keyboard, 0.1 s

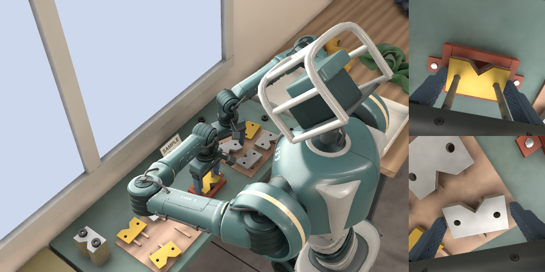R 34 1193 1156, 0 100 0, -88 0 -48, 95. L -41 1185 998, 0 100 0, -61 0 -79, 82. Base. Camera 1220, -3 70 71, 100 4 0

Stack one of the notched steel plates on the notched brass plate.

R> x38 L> z13
